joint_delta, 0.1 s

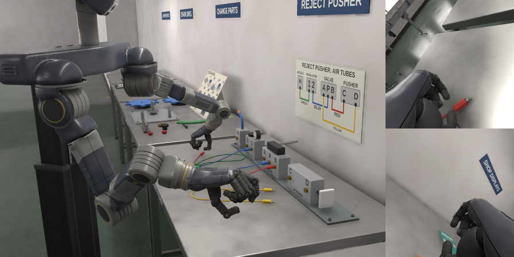R joints -7 26 36 104 33 -68 -53, 590 -281 228, 61 0 -79, 75 31 58, 14, tips 17 26 106, 17 67 107, 6 44 75, -10 40 66, -22 39 59. L joints 99 77 -112 56 68 -94 143, 124 674 23, 0 -1 -100, 100 -1 0, 11, tips 17 -28 106, 18 -65 108, 7 -43 74, -10 -40 66, -22 -39 60. Torso joints 650. Base. Camera 802 -1098 631, -36 90 -25, 93 36 -4

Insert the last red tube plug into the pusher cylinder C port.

Rt500500499i500500500m500500500r500500500l500500500 L498500501496500500498501t499500501i500500500m500500499r500499500l500499500 B500500500
